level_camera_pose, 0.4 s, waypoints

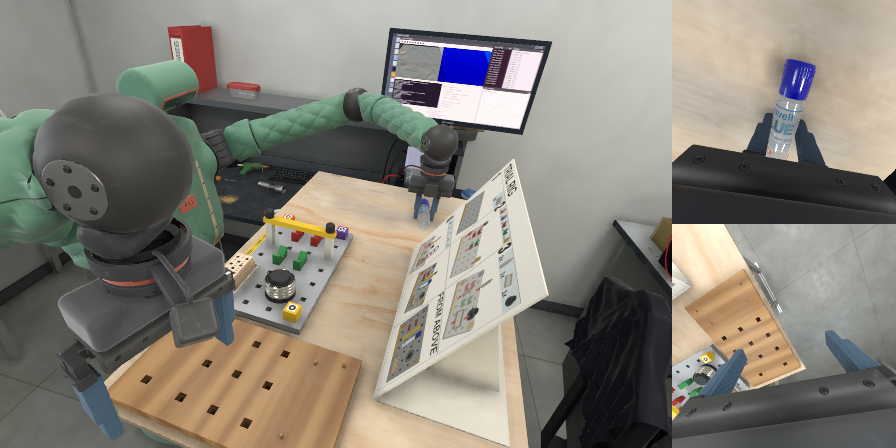R -134 306 220, 0 100 0, -56 0 -83, 110. L 276 484 872, 0 100 1, 98 0 -20, 31. Base. Camera 1581, 3 52 85, 100 -6 0
R466576305500600500444500417110 L569621468500600501598500480031 B500500500

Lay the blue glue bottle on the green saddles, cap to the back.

L568618468500600500598500479020
